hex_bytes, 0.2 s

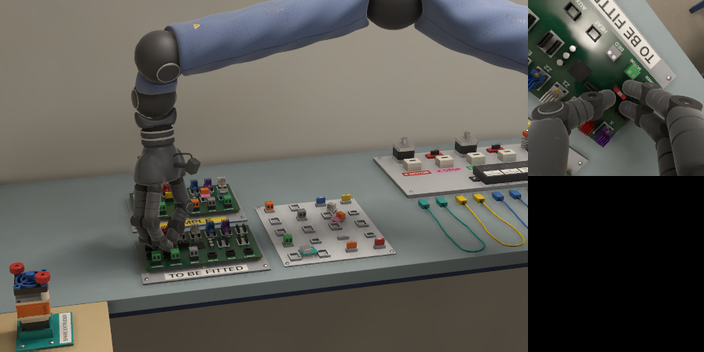R -185 736 1453, 6 98 -17, -58 -11 -81, 6, tips 0 -12 173, 15 17 176, -15 15 177. Base. Camera 774, 0 39 92, 100 1 0

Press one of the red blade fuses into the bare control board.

8027FE7F9800800800D018007CA80580080D80A800800800800800800
